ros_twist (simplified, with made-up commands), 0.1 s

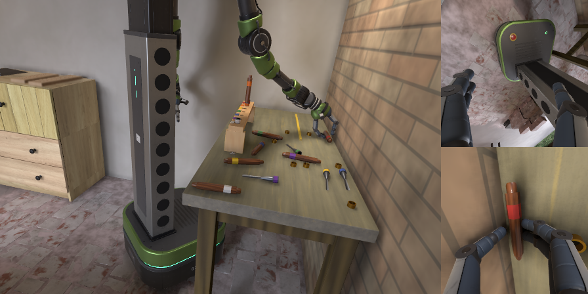R 591 -415 783, 32 -33 -89, -61 65 -46, 25, tips 0 -23 146, 12 20 146, -12 20 146. L 139 287 688, -19 -33 -92, -16 -92 36, 126, tips 0 75 145, 12 -74 147, -12 -74 147. Base. Camera -539 -1061 1181, 56 73 -39, 81 -58 8

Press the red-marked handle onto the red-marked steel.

right_twist: {linear: {x: 0.000, y: 0.000, z: 0.000}, angular: {x: 0.00, y: 0.00, z: 0.00}}
right_gripper: {position: 0.018}
right_thumb: {thumb_x: 0.000, thumb_y: 0.000, thumb_z: 0.000}
right_index: {index_x: 0.000, index_y: -0.010, index_z: -0.003}
right_middle: {middle_x: 0.000, middle_y: -0.013, middle_z: -0.003}
left_twist: {linear: {x: 0.000, y: 0.000, z: 0.000}, angular: {x: 0.00, y: 0.00, z: 0.00}}
left_gripper: {position: 0.126}
left_thumb: {thumb_x: 0.000, thumb_y: 0.000, thumb_z: 0.000}
left_index: {index_x: 0.000, index_y: 0.000, index_z: 0.000}
left_middle: {middle_x: 0.000, middle_y: 0.000, middle_z: 0.000}
cmd_vel: {linear: {x: 0.000, y: 0.000}, angular: {z: 0.00}}
